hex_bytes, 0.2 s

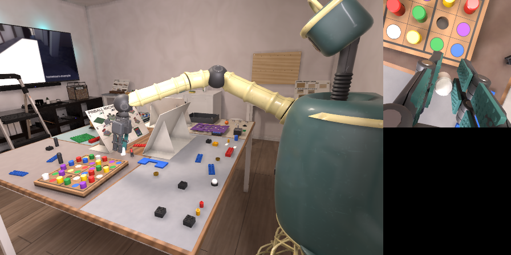R -374 387 918, -23 97 7, 33 1 94, 23. Base. Camera 520, -1 30 95, 100 3 0

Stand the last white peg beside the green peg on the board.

A1F73C8ED800800800DC0800800800
